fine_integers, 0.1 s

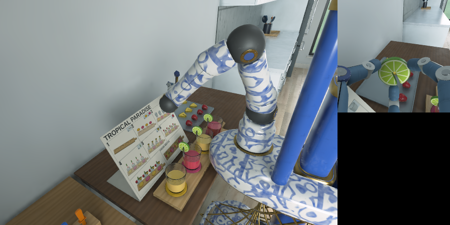R 437 -25 300, 34 -92 -21, -84 -19 -51, 47, tips 0 -30 146, 28 16 146, -28 16 146. Base. Camera 2 724 691, 48 -71 -52, -84 -54 -4
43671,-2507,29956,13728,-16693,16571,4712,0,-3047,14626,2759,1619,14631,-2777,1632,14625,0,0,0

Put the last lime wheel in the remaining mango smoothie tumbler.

42109,1475,28852,9697,-17775,17221,3238,0,-2509,14466,2111,1231,14453,-2119,1247,14442,2,1,0
